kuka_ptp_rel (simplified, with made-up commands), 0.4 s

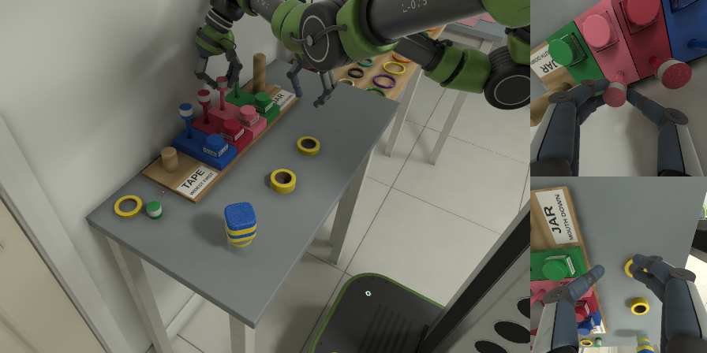R joints -18 -6 116 -12 -72 -162, 469 -117 113, 0 0 -100, -100 -1 0, 38, tips 0 -28 145, 12 27 146, -12 27 146. L joints -28 46 43 -36 -87 -90, 675 -29 120, -3 -6 -100, 50 87 -7, 19, tips 0 16 142, 12 -20 146, -12 -19 146. Torso joints 748. Base. Camera 135 650 689, 35 -59 -72, -84 -53 3

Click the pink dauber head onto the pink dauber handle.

R: GRIP(37.2)
L: PTP_REL {A1 -0.01, A2 -0.05, A3 0.11, A4 -0.01, A5 -0.05, A6 -0.02}
L: GRIP(27.5)
L: SET_thumb({thumb_x 0.0, thumb_y 18.1, thumb_z 5.6})
L: SET_index({index_x 0.0, index_y -17.0, index_z 4.4})
L: SET_middle({middle_x 0.0, middle_y -17.9, middle_z 4.5})
